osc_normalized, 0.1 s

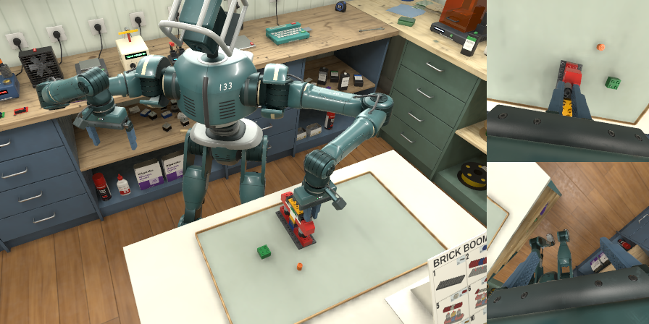R 344 -234 285, 0 0 -100, 0 -100 0, 110. L 397 367 133, 0 0 -100, 55 -83 0, 14. Base. Camera 1065 306 958, -71 -15 -68, -18 98 -2

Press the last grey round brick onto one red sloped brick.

[0.000, 0.000, 0.000, 0.000, 0.000, 0.000, -1.00, 0.000, 0.001, 0.007, 0.000, 0.000, 0.000, 0.86, 0.000, 0.000, 0.000]
